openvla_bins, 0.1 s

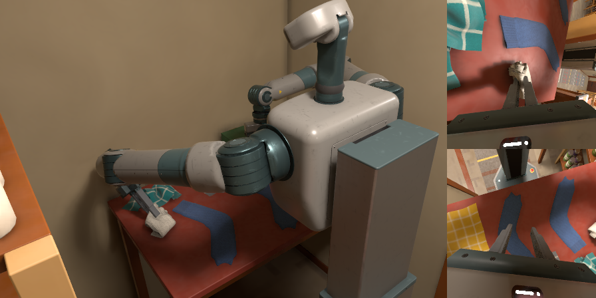R 155 59 1445, 10 95 31, -99 14 -10, 51. L -257 243 1463, 62 78 6, 59 -42 -69, 12. Base. Camera 980, -7 -86 -50

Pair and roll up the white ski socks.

128 128 128 128 128 128 102 128 128 128 128 128 128 44 128 128 128
